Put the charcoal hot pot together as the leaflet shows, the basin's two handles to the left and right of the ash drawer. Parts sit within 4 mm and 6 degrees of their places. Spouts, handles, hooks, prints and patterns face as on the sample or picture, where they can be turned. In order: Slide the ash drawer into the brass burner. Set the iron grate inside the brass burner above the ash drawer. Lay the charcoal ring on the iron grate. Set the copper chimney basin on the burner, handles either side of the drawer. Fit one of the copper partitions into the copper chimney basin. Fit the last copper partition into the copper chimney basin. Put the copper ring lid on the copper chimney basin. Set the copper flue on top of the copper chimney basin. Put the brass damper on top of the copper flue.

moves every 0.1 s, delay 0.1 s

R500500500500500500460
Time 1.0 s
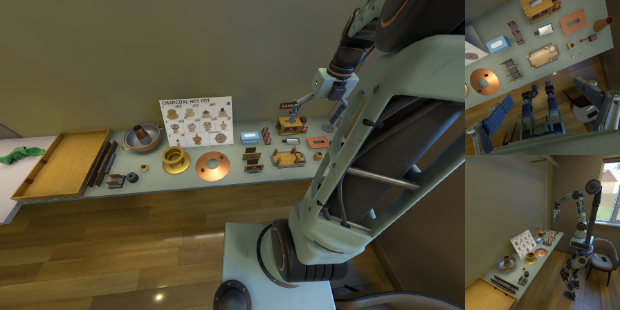C555 R573601355500600500600500494138e537502280

R500502502500502500460
R500506505501505500460
R501511510501508500460
R502515514501512500460
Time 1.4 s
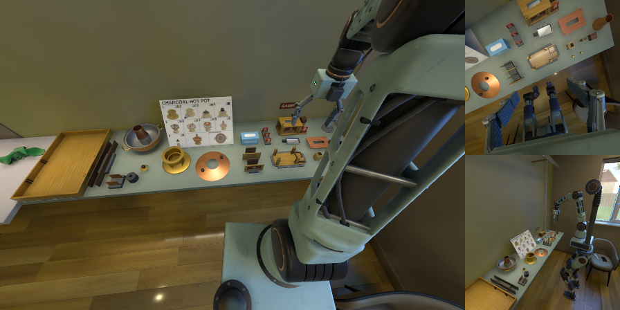C555 R573603357500600501599500489107e537503281

R502519518502516499460
R502522520502517499460
R502523520502518499471
R502523521503519499500
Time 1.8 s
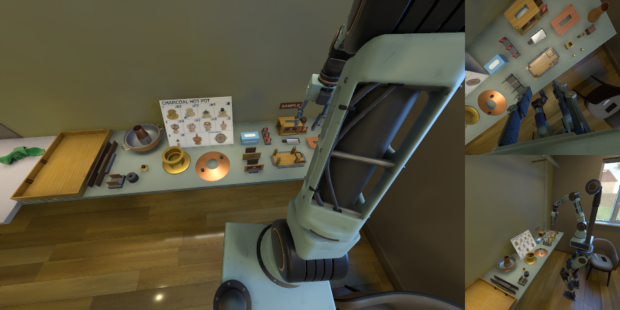C555 R574611365501600502594500466049e537506290

R502523521503519499500
R502524521503519499500
R502524522502519499500
R502523521502518498500
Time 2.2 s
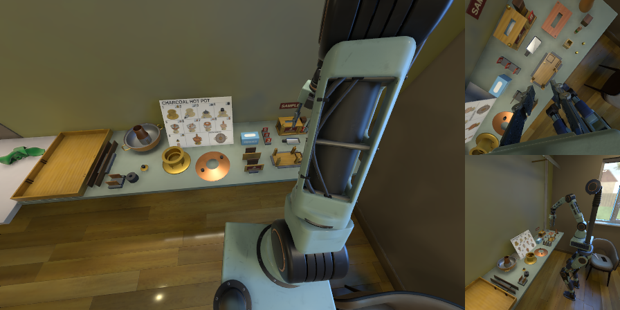C555 R575623375504600505578500437041e535513303

R502523521502519498500
R503523521503519498500
R502523521502519498500
R502523521502518498500
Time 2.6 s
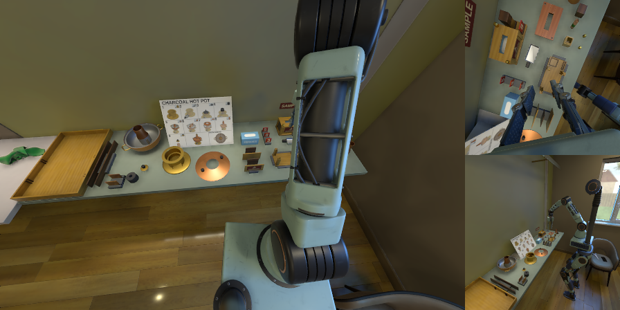C555 R576632383508600506560500420041e533519311

R502524521502519498500
R503523521502519498500
R502523521501518498500
R502523520501518498500
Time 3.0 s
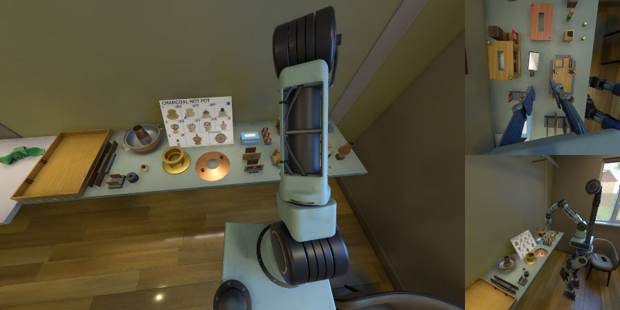C555 R577643393512599504534500406041e530529322

R502523519501518498500
R502521519501517498500
R502523516501514498500
R501527512501510498500
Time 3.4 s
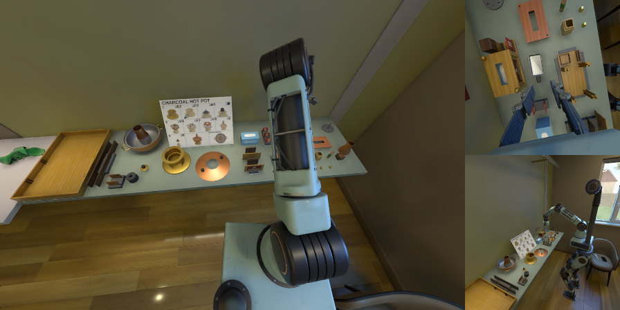C555 R577653401516599501508499400041e528542332

R501525506501505499500
R501520502501502500500
R501511501
R500504500
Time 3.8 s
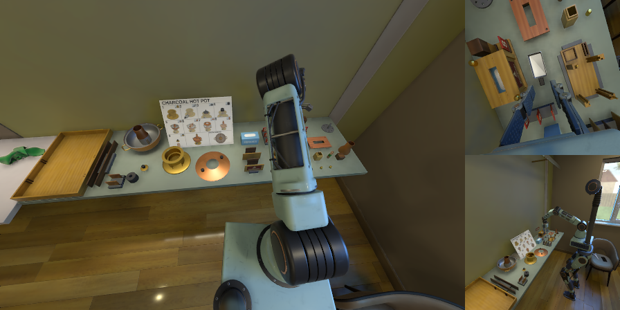C555 R578663403517599500500500400041e528551336

hold
hold
R500501500
R499507501
